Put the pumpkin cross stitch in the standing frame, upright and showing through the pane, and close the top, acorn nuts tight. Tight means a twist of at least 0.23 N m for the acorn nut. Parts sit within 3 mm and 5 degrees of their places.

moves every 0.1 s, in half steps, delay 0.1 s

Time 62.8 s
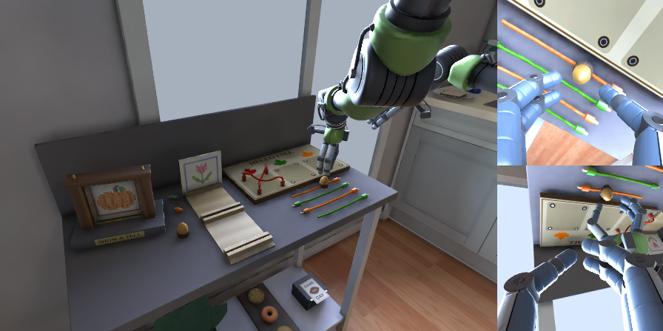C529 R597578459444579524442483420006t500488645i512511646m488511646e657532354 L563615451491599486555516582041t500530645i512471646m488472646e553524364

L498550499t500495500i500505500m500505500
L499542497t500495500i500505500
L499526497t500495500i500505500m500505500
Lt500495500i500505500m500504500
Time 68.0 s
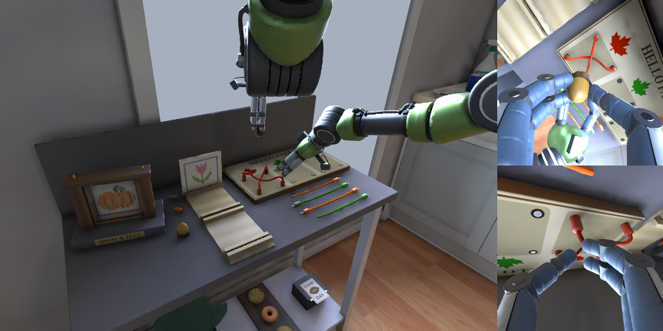C529 R523613442441579518451483415006t500488645i512511646m488511646e602530358 L502577446499599484510516598015t500516644i512484646m488484646e509517353

B494567525
B494566524
B495562523
B495557521
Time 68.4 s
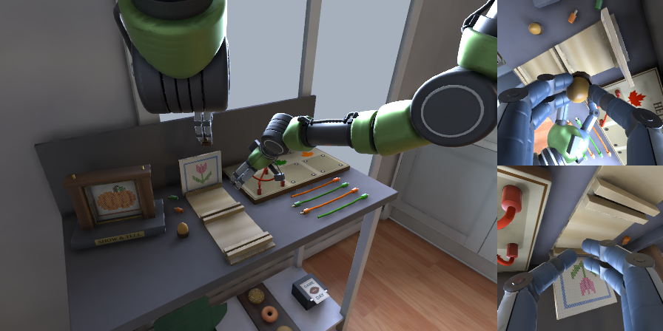C529 R488613424440579514457483411006t500488645i512511646m488511646e573530346 L466577427500599484503516599015t500516644i512484646m488484646e481517335

B496551519
B497544516
B498536513
B498527510
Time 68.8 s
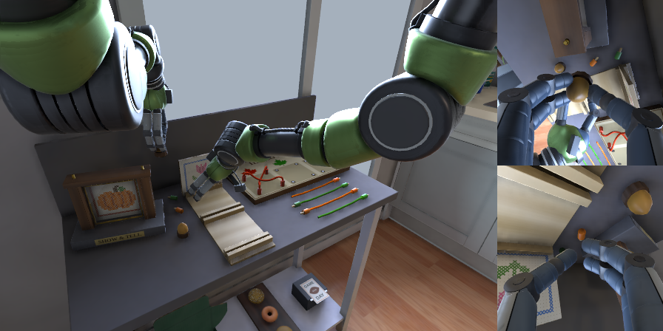C529 R463613410440579511462483409006t500488645i512511646m488511646e551530336 L441577411501599484498516599015t500516644i512484646m488484646e459517319

B498518507
B499508504
hold
hold
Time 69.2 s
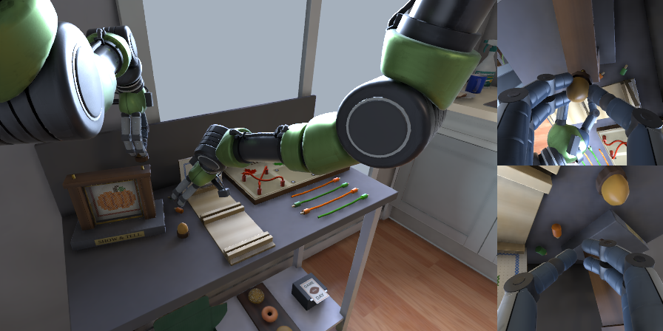C529 R455613405439579510464483408006t500488645i512511646m488511646e543530332 L433577406502599484496516599015t500516644i512484646m488484646e452517313

hold
hold
hold
hold
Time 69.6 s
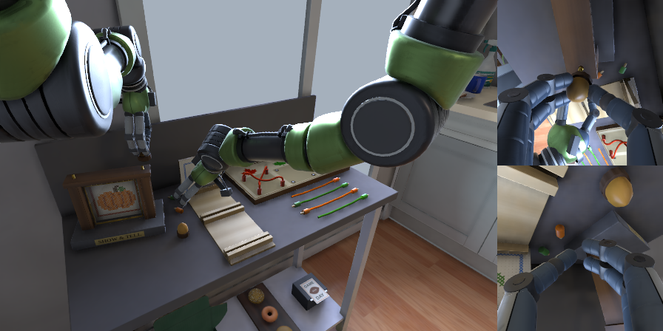C529 R456613406439579509464483408006t500488645i512511646m488511646e543530332 L435577407501599484496516599015t500516644i512484646m488484646e452517313

Lt500472486
hold
hold
R494498489 L505498498
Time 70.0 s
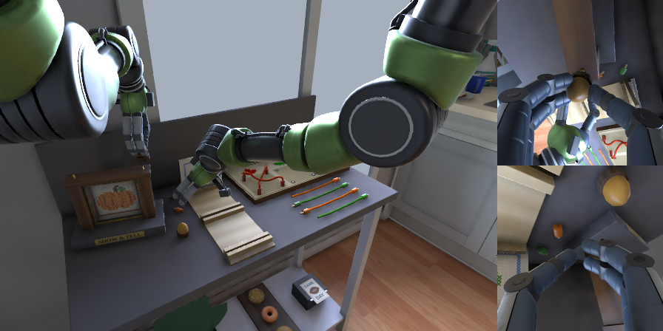C529 R455613406439579509464483408006t500488645i512511646m488511646e543530332 L434577406501599484496516599015t500516644i512484646m488484646e452517313

R482498476 L506498496
R458498458 L506498496
R443498452
R438498461
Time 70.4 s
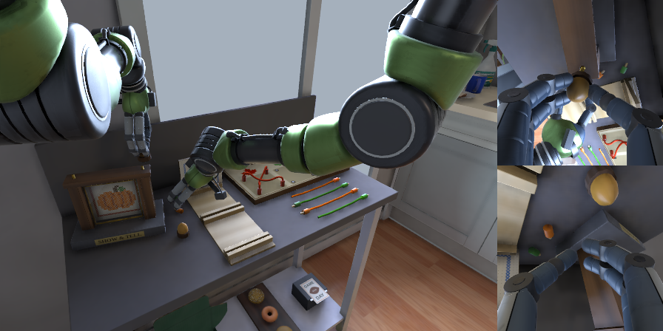C529 R452613402439579510464483408006t500488645i512511646m488511646e542530331 L435577406501599484496516599015t500516644i512484646m488484646e452517313

R447498475
R466498489
L501498498m500528485
hold
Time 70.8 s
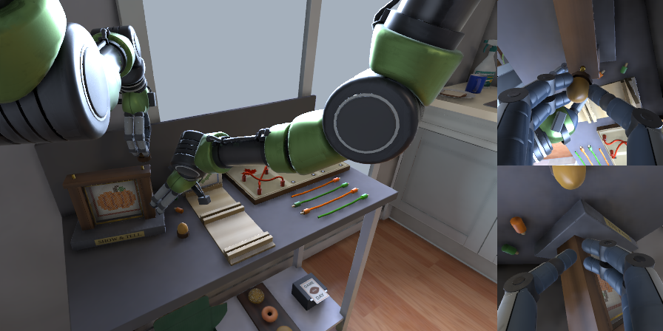C529 R444613398439579510463483408006t500488645i512511646m488511646e537529333 L435577406501599484496516599015t500516644i512484646m488484646e452517313

hold
hold
hold
R493512497500498500500 L491506496
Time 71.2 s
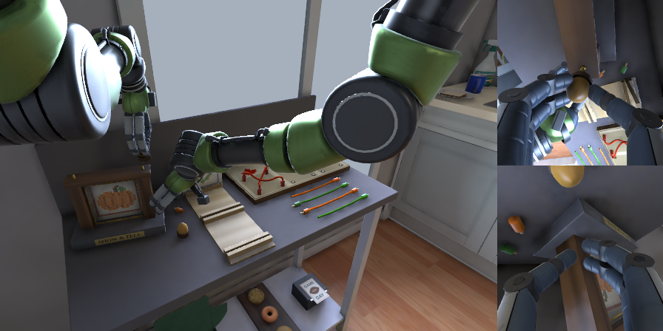C529 R443612397439579510464483408006t500488645i512511646m488511646e537529333 L435577406501599484496516599015t500516644i512484646m488484646e452517313

R484524496 L482514495
R484538496500496500500 L482520495
R489544496 L489522496
R495540496 L497520497
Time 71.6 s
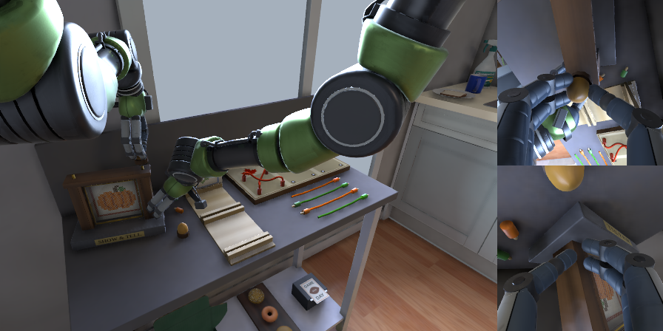C529 R441617397439579509465483408006t500488645i512511646m488511646e534528335 L433579406501599484496516599015t500516644i512484646m488484646e451517313

R499532497 L501518496
L501512496
hold
R504514500i500501502
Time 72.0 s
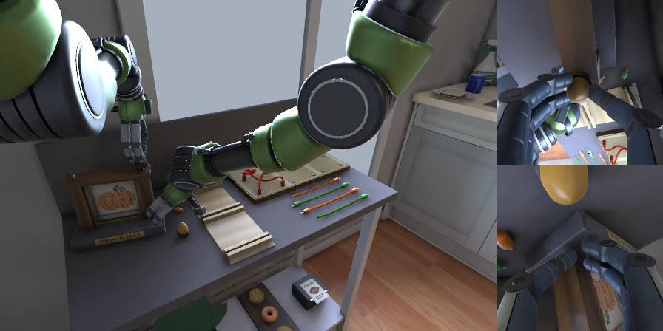C529 R440620397438578508466483408005t500488645i512510645m488511646e530526337 L433581405501599484496516599015t500516644i512484646m488484646e451517313

hold
Ri500501503
hold
L501498498500516500500t500477490i500522490m500524488
